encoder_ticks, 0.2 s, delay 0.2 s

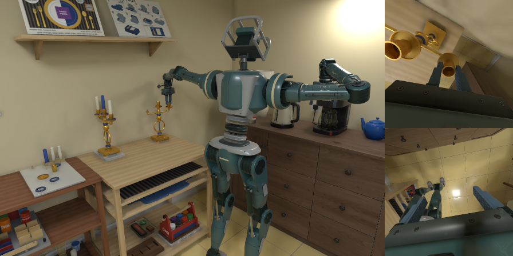R joints 114 84 -88 129 -71 108 -131, 300 -335 409, 0 0 -100, 0 -100 0, 110. L joints 14 103 -53 38 -51 78 35, 167 807 292, 0 0 -100, 99 15 0, 29. Torso joints 480. Base. Camera -1181 -811 696, 68 68 -28, 70 -71 -2
3349,3003,1044,3519,1243,3276,552,110,2206,3221,1441,2486,1472,2933,2449,29,480,0,0,2048

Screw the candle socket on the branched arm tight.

3350,3003,1045,3520,1244,3277,552,110,2254,3208,1441,2478,1426,2949,1867,17,480,0,0,2048
